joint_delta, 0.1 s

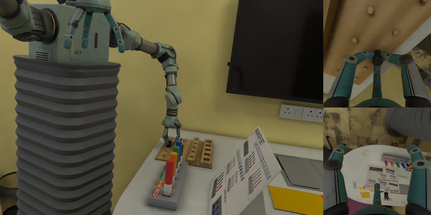R joints 113 52 -80 119 -114 135 112, 377 -241 517, 0 0 -100, 0 100 0, 142, tips 0 -82 147, 71 41 147, -71 41 147. L joints 57 75 -113 107 -137 50 -58, 278 444 35, 0 0 -100, -7 -100 0, 18, tips 0 18 145, 14 -8 146, -15 -9 145. Torso joints 488. Base. Camera 957 -818 534, -50 84 -21, 85 52 9

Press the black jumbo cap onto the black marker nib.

R498501501502500498502500 L558531485551505549477485t500476486i470518476m530518477 T501 B500500500
